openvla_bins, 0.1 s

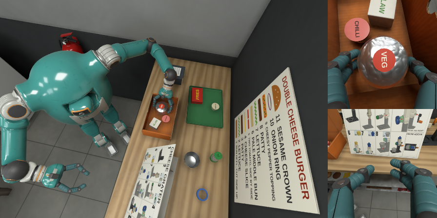R -347 306 685, 82 35 45, -12 88 -46, 31, tips 0 -25 146, 12 24 147, -12 24 147. L -12 -7 1051, -23 83 51, -92 -35 16, 93, tips 0 57 146, 12 -52 147, -12 -52 147. Base. Camera 959, 3 -46 -89

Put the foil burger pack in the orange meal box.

128 128 128 128 128 128 65 128 128 128 128 128 128 128 128 128 128 128 128 128 128 128 194 128 129 128 128 127 128 128 127 128 128 128 128
